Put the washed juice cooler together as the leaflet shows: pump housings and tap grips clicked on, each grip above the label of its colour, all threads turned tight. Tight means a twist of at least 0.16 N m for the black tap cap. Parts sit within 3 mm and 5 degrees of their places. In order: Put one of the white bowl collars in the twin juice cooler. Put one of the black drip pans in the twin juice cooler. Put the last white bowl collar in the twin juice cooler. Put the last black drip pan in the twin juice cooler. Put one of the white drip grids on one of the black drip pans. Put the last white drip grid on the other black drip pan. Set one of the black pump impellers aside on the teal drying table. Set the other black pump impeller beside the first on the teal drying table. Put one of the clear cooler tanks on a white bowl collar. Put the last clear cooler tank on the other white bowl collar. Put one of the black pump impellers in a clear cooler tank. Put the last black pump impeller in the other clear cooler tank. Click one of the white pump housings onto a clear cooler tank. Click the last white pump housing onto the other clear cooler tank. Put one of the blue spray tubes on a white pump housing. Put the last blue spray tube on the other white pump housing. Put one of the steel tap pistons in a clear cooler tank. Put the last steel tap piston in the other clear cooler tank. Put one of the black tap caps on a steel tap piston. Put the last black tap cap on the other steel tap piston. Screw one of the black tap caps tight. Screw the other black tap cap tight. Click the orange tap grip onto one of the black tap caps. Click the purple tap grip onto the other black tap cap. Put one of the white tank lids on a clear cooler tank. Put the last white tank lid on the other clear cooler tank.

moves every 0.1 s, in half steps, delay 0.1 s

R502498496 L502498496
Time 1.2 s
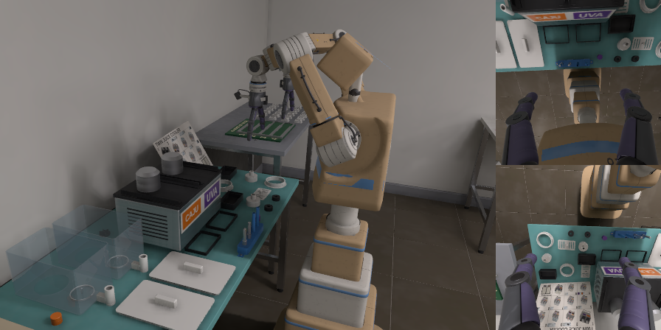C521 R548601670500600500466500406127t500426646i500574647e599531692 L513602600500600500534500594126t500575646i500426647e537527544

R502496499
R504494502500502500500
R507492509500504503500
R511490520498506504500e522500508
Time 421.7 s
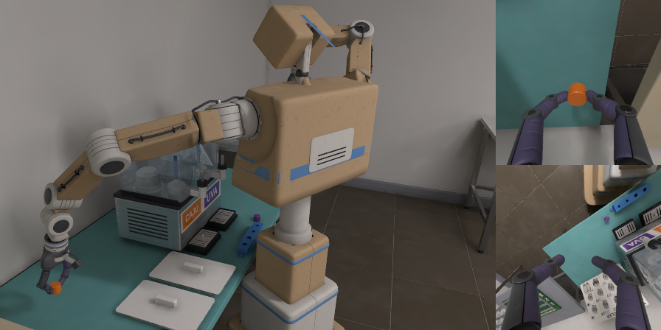C521 R553595663495600507418500443042t500470646i500529647e610520647 L369685488480598507466500406022t500518645i500479646e423578473

L503426587
L508426591
L515428590
L521430588500498497500
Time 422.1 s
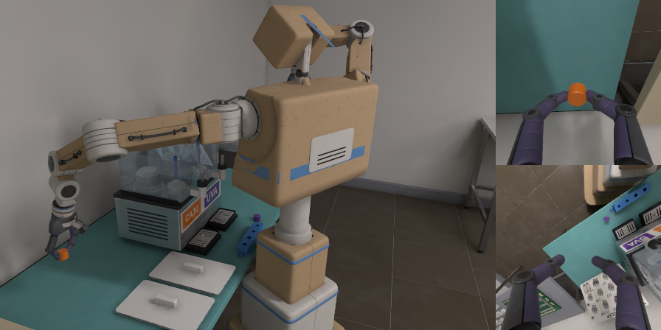C521 R553595663495600507418500443042t500470646i500529647e610520647 L369670507480598507466500406022t500518645i500479646e422572475

L528430590
L536432587
L542430584
L548432579
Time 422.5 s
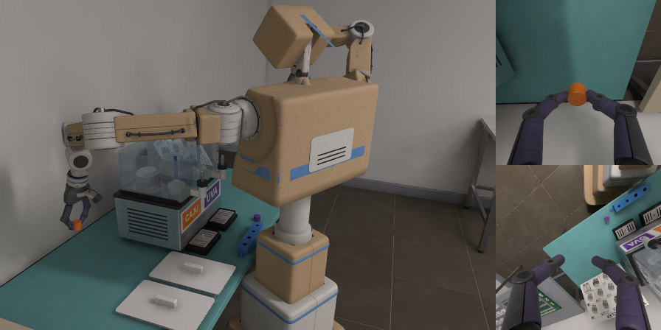C521 R553595663495600507418500443042t500470646i500529647e610520647 L375655525481598507466501406022t500518645i500479646e419567481

L554432574e492466545
L560432572500500497500e493460546
L568432569e497448548
L574434567e501440553
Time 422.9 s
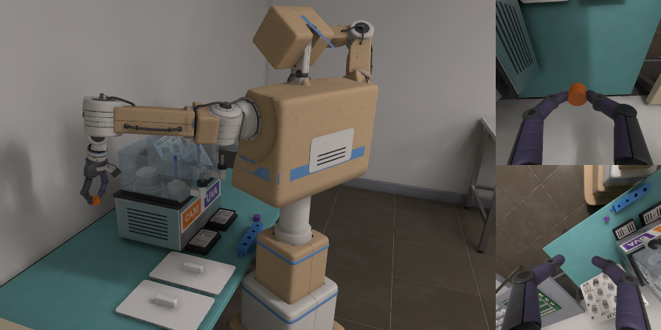C521 R553595663495600507418500443042t500470646i500529647e610520647 L385641542481598508466501406022t500518645i500479646e418561489

R504498499 L574436561e507434551
L579436557e514428553
L582438552500500497500e521426552
L587438551e527426553
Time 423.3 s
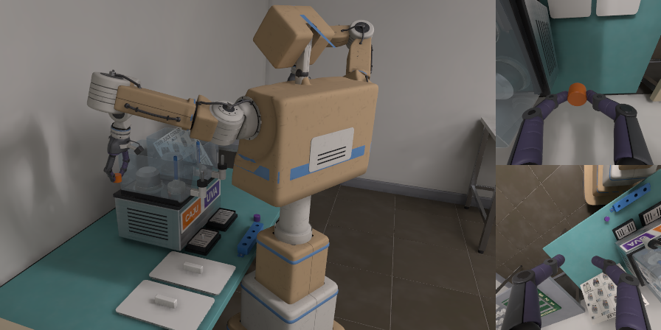C521 R553595663495600507418500443042t500470646i500529647e610520647 L400628555481598508466501406022t500518645i500479646e419547499

L590440549e531432555
L590444546e532442554
L593446543t500472485i500544473e541440552
L596448541e545444551
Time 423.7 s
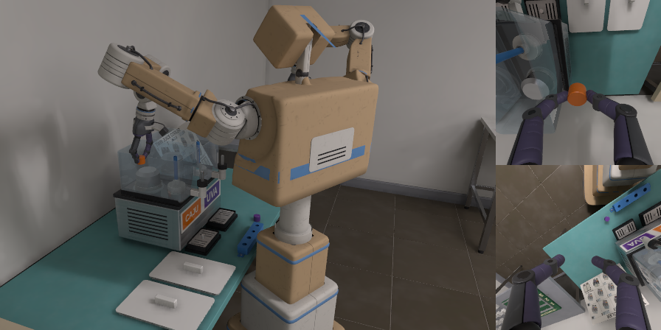C521 R553595663495600507418500443042t500470646i500529647e610520647 L419616565481598508466501406022t500518645i500479646e426532509

L601454540e544454552
L602460542e548456554
L604470540e558456556
L605484539e554468559
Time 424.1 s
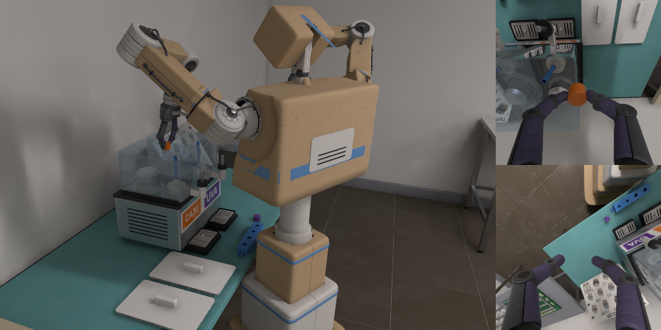C521 R553595663495600507418500443042t500470646i500529647e610520647 L439606574481598508466501406022t500518645i500479646e436521520

L601512537e544492568
L591542535e535512577
L567572526502500496500
L544590516
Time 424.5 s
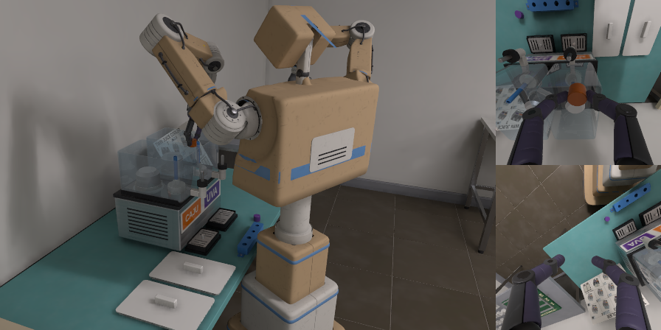C521 R554595664495600507418500443042t500470646i500529647e610520647 L460608583481598508466501406022t500518645i500479646e447518534

L522582505
L510566500
L503536498
L502512496
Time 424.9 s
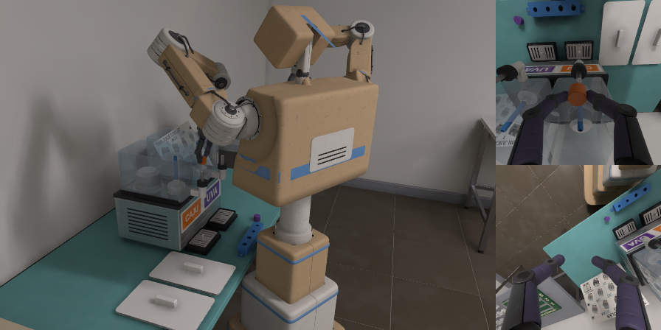C521 R553595664495600507418500443042t500470646i500529647e610520647 L466626585482598508467502406022t500518645i500479646e447527546

hold
hold
hold
hold
L498498494
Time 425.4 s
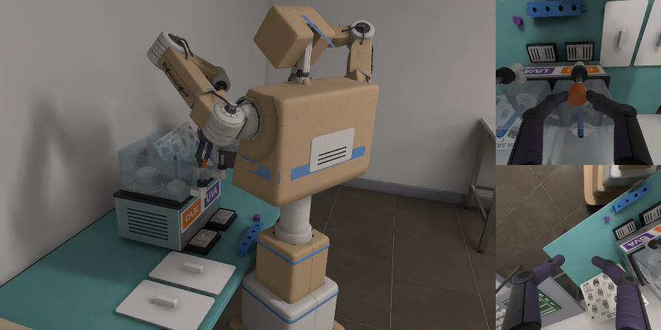C521 R554595664495600507418500443042t500470646i500529647e610520647 L466627585483598509467502406022t500518645i500479646e447529547

hold
L498498494
hold
hold
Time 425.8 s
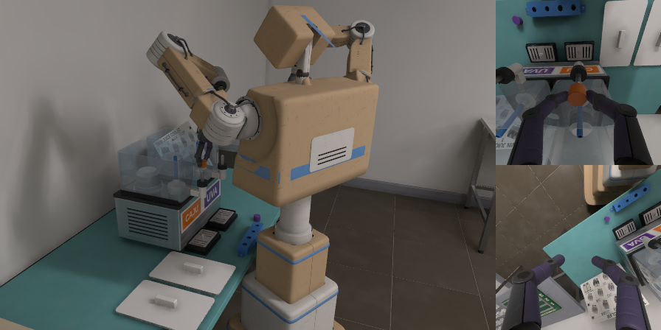C521 R554595664495600507418500443042t500470646i500529647e610520647 L465627585483598509467502406022t500518645i500479646e446529547

hold
L500502497498500501500
L500506497497500502500
L500510497495500504500
L500514497495500504500
